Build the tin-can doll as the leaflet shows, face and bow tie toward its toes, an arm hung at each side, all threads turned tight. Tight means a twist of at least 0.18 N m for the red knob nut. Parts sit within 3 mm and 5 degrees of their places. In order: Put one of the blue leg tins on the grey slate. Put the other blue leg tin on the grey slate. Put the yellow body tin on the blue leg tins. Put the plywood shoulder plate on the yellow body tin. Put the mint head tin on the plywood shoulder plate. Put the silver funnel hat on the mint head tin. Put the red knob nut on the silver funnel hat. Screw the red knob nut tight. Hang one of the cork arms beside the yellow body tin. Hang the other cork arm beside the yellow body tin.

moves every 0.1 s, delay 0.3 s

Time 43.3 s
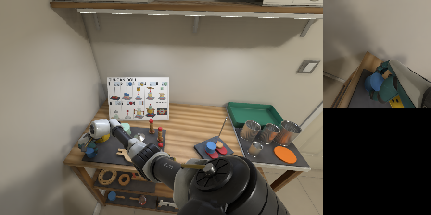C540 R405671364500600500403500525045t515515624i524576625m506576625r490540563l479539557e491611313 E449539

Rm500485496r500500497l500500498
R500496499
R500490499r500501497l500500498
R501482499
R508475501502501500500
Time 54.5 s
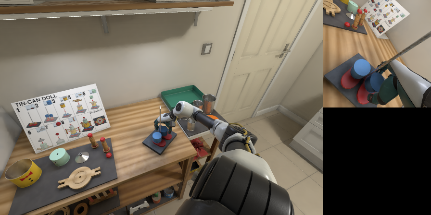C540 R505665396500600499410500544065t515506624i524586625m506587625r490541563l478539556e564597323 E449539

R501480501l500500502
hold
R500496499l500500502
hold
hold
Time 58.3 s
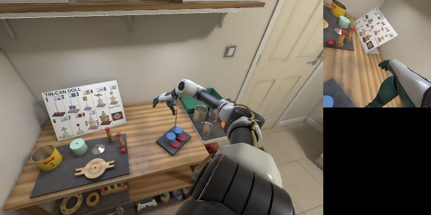C540 R505637411497600509412493547096t515481619i521613620m504613622r488614618l472611598e567583329 E449539

B500500555
B500500542
B500500526
hold
hold
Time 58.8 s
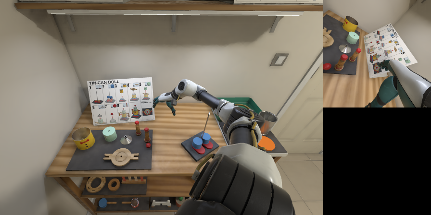C540 R505637411497600509412493547096t515481619i521613620m504613622r488614618l472611598e567583329 E449539

B500500500
R498498498
R493497500501500503500
R483494502503500508500
R473491505506500513500
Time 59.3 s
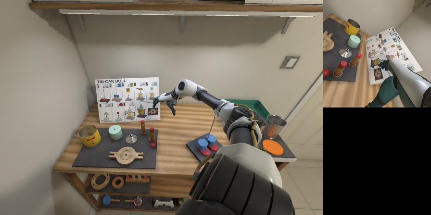C540 R505637411497600509412493547096t515481619i521613620m504613622r488614618l472611598e566583329 E449539

R464487507508501517500
R458483510510502521500
R453477513512505524500
R452474516512508527500
R454472518511512528500
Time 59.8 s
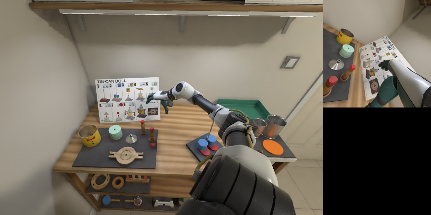C540 R490633415474595519417468546096t515481619i521613620m504613622r488614618l472611598e562591328 E449539

R457473519508516528500
R461477519505519526500
R464483517501520523500
R465492513496520520500
R464501508492519517500
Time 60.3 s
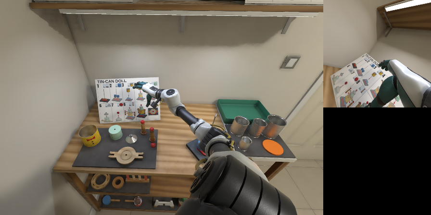C540 R467619425442569543453429552096t515481619i521613620m504613622r488614618l472611598e545607325 E449539

R462509501488517513500
R458514494485513510500
R456515488483509507500
R456515482483505505500
R458513479485501503500
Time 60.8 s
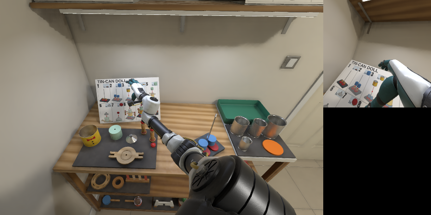C540 R449621429439561551492431572096t515481619i521613620m504613622r488614618l472611598e520616319 E449539

R464512479487500501500
R471507482490499501500
R480504486493499501500
R490501492497499500500
hold
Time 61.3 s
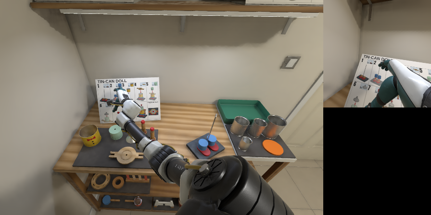C540 R429629420437568537498451587096t515481619i521613620m504613622r488614618l472611598e503616314 E449539

hold
hold
R501497499500500500500
R499498498
R493502493497499499500
R485507486494498498500
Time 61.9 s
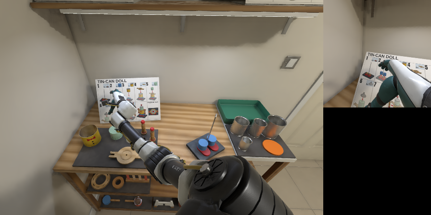C540 R427630418436569534497454588096t515481619i521613620m504613622r488614618l472611598e501616313 E449539

R473513477490495495500
R464519468486493493500
R459522460482490490500
R460522457481488489500
R466518459482488490500
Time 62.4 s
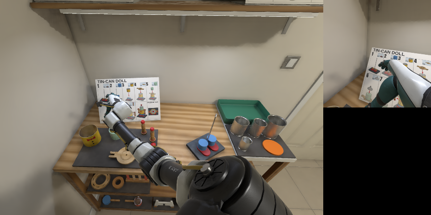C540 R417636410439576521489466593096t515481619i521613620m504613622r488614618l472611598e494615311 E449539

R474514464484489492500
R483509473488491494500
R491505483493494496500
R496501491497497498500
hold
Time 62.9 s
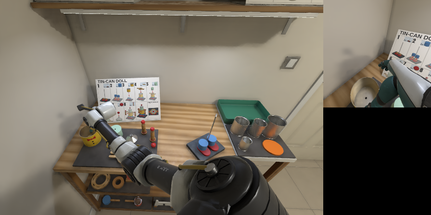C540 R402646391451586487469497595096t515481619i521613620m504613622r488614618l472611598e483608310 E449539

hold
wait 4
R498509498
R496520497500501500500
R493528496
R493528497
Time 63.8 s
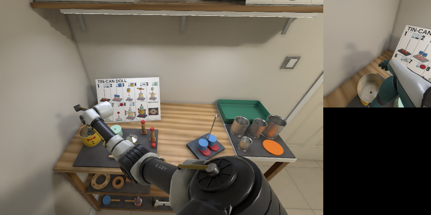C540 R401647389453587483466500594096t515481619i521613620m504613622r488614618l472611598e481607310 E449539

R494523497
R496515497
R498506497
R500501498
hold
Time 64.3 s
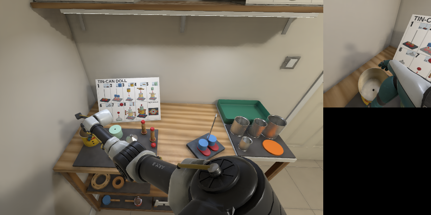C540 R398660388453586483467500594096t515481619i521613620m504613622r488614618l472611598e477603310 E449539

hold
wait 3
R501497498
hold
hold
R500498498
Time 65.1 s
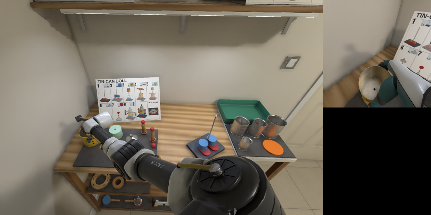C540 R397662388453586483467500594096t515481619i521613620m504613622r488614618l472611598e477603310 E449539

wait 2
Rt500506503i500487504m500487502
Rt501512504i501487504m500486502
R501498498t502514504i502486504m499487502
Rt503523506i502486503m499489502
Rt503526506i502486503m499490502
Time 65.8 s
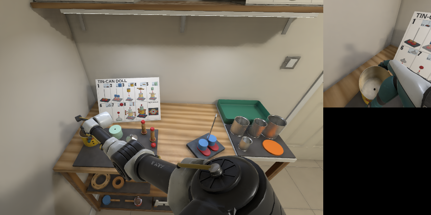C540 R397661388453587483467500594096t515485621i521604623m504603623r488614618l472611598e477603310 E449539

Ri502486502m499489501
Rt501525505
Rt500526505
Ri500486503m500489501
hold
hold
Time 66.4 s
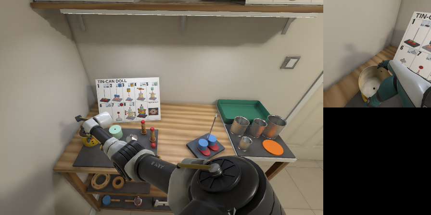C540 R397661388453587483467500594096t518488623i525603623m502602625r488614618l472611598e477603310 E449539

R500490498
R501480498
R504470496497498499500
R509466494494496497500
R517466487490491495500
R525467480486485494500
R531466473485479494500
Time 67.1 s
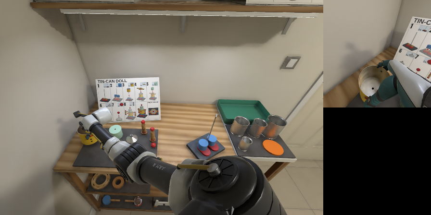C540 R399652386455587479465504594096t518491624i526604623m502602625r488614618l472611598e480606310 E449539

R533464468486475495500
R535464465488472496500
R537464465490471496500
R536468471492473497500
R533472478494477498500
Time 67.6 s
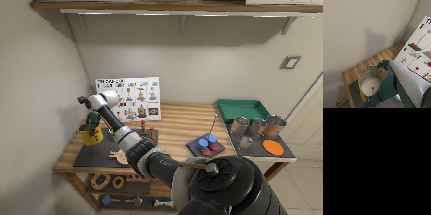C540 R414636372476582448437528573096t518491624i526604623m502602625r488614618l472611598e488607316 E449539

R525478487496484499500
R517483494498490499500
R508490498
R502495498500498500500
R500497498500499500500
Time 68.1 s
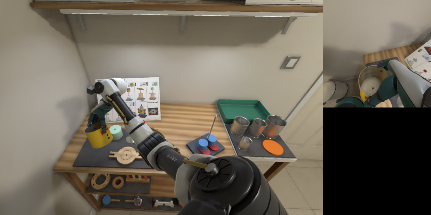C540 R429624363498578437418535546096t518491624i526604623m502602625r488614618l472611598e495606322 E449539

hold
hold
B500500497
B500500488
B500500476
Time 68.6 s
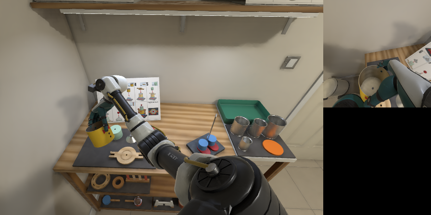C540 R430623362499578437418535544096t518491624i526604623m502602625r488614618l472611598e495605322 E449539

B500500464
B500500452
B500500442
B500500435
B500500428
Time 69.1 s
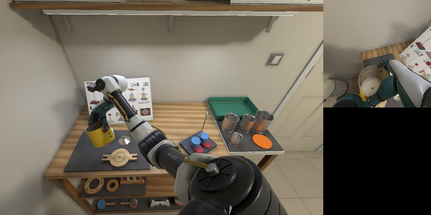C540 R430623362499578437418535544096t518491624i526604623m502602625r488614618l472611598e496605322 E449539

B500500426
B500500425
B500500426
B500500429
B500500433
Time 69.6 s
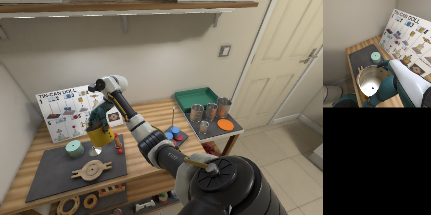C540 R430623362499578437418535544096t518491624i526604623m502602625r488614618l472611598e495605322 E449539

B500500442
B500500451
B500500463
B500500474
B500500488
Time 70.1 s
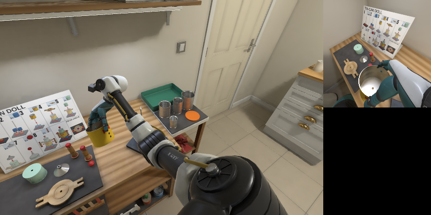C540 R430623362499578437418535544096t518491624i526604623m502602625r488614618l472611598e495605322 E449539

hold
hold
R505492507501501501500 B500500500
R511485517503502503500
R519475530505503506500
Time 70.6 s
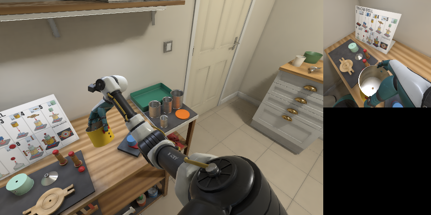C540 R430623363499578437418535544096t518491624i526604623m502602625r488614618l472611598e495605322 E449539

R523468538507504508500
R525461544508505511500
R523458544509506513500
R523457543511506514500
R524458540512505513500
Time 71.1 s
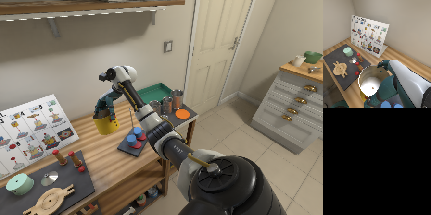C540 R438611379487582444417522551096t518491624i526604623m502602625r488614618l472611598e505598331 E449539

R530466532510503508500
R534475522506502503500
R531484511502501500500
R523491503499500499500
R512496499
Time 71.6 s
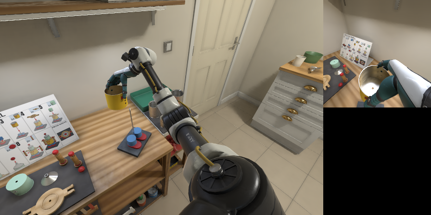C540 R451594398469586460419499559096t518491624i526604623m502602625r488614618l472611598e519588339 E449539

R504498498
hold
hold
hold
hold
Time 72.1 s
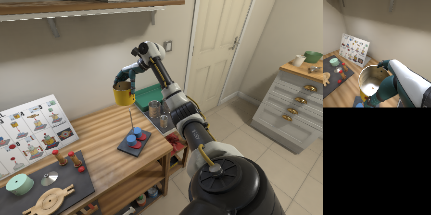C540 R457592399470586459419500559096t518491624i526604623m502602625r488614618l472611598e523587340 E449539

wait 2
R505497490502500500500
R509497482503500500500
R513497474504501500500
R514497472504501500500
R512498474503500500500
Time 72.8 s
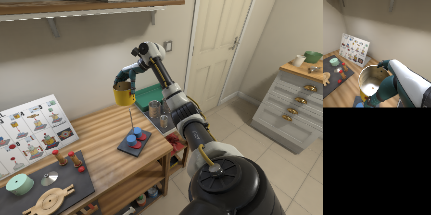C540 R458592397470587460419499559096t518491624i526604623m502602625r488614618l472611598e529588339 E449539

R509500480502500500500
R504504489
R501507495
R499508499
R499506499
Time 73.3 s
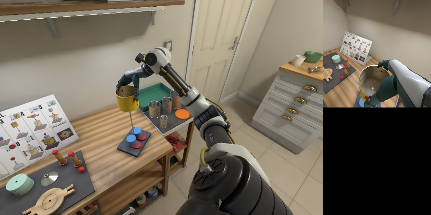C540 R463592387470589466420496559096t518491624i526604623m502602625r488614618l472611598e547587337 E449539

R500503499
hold
hold
hold
R500507499
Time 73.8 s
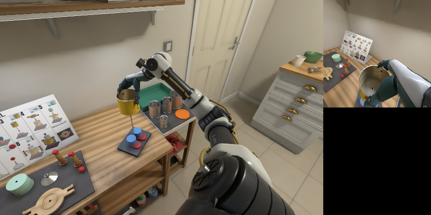C540 R464596386470589465420496559096t518491624i526604623m502602625r488614618l472611598e549588336 E449539

R500518499
R500529498
R500535498
R500537499
R500538499
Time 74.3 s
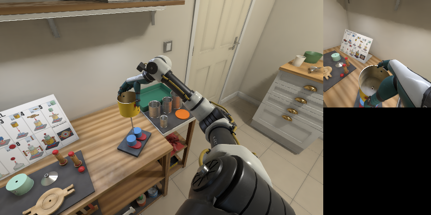C540 R464603386470589465420496559096t518491624i526604623m502602625r488614618l472611598e550590334 E449539

R500537498
R500538498
R500538499
R500537499
R500535499
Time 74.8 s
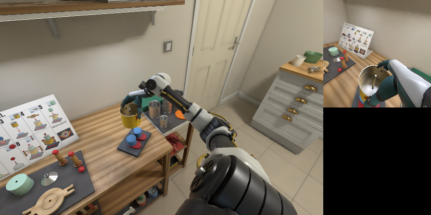C540 R464623386470589465420496559096t518491624i526604623m502602625r488614618l472611598e550598330 E449539

R500533499
R500526499
R500518498
R500511498
R500508498
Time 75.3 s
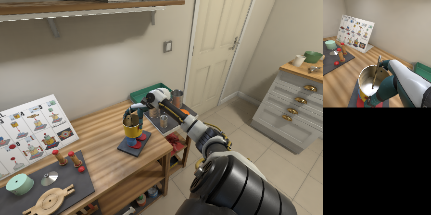C540 R464641386470589465420496559096t518491624i526604623m502602625r488614618l472611598e546606325 E449539

R500503499
hold
hold
hold
hold
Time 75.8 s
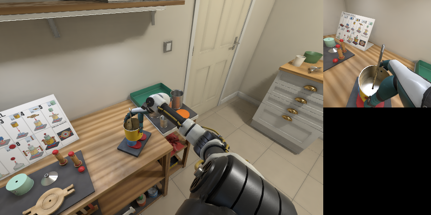C540 R464645386470589466420496559096t518491624i526604623m502602625r488614618l472611598e545607324 E449539

R500499499
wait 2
Rt500511503i499492502m500494501
Rt499500500i500500501m500499500
Rt500498499i500502500m500502500r500502498l500502498
Rt500497498i500501500m500504500r500505497l500504496
Rt499491495i499508497m500511496r500508494l499508493
R500497499t498489494i497510495m501511496r500505497l500505496
R502489500t497495497i496509495m502507497r500500501l501500500
R503477502t498500500i496501499r500494504l501495505
R504467504t500502501i497497501r500493504l500494506
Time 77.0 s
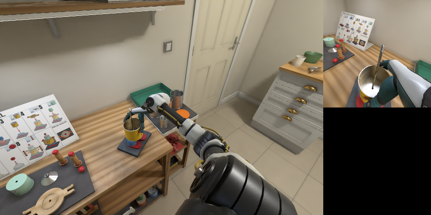C540 R464645387470589465420496559096t517481619i526614621m502612622r488621613l471618591e545607324 E449539

R505462505t500501501
R505467505
R503475503t499500500
R501486501
hold
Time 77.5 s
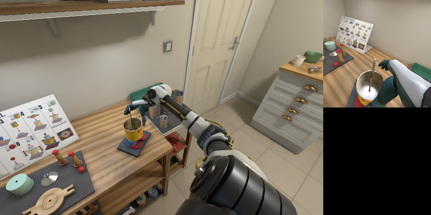C540 R466631389470589466420496559096t516481619i521613620m504614621r488614617l472610598e549600328 E449539

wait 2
Ri500499501l500502498
Rt500502501i501497502m501498501r500491503l500502499
Rt500504502i502495503m501496502r499465501l501480508
Rt500507504i502494504m502494503r501435478l505446502
Rm502494503r502438453l507431476
